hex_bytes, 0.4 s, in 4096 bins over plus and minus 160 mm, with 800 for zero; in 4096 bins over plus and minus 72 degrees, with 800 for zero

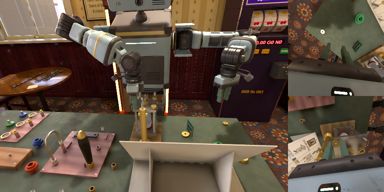R -59 378 623, 0 100 0, 3 0 100, 23. L 366 385 658, 0 100 0, -90 0 -43, 34. Base. Camera 1346, -2 47 88, 100 5 0

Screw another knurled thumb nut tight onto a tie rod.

8008008007FE8057F9B0A800800800800800800B07800800800
